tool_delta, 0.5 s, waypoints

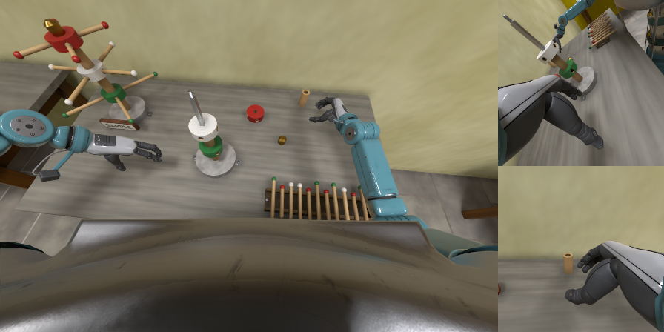R 267 511 472, -51 73 46, 48 -20 85, 51, tips 15 14 124, 21 80 125, 4 80 125. L -339 466 226, 0 100 0, -94 0 -34, 94, tips 15 8 124, 21 -101 125, 4 -102 126. Base. Head 0 65. Camera 598, 0 91 42, 100 0 0

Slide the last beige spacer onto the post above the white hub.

R488552519475507553501t500500500i500500500m500499500 L500500500500500500499t500500500i500500500m500500500
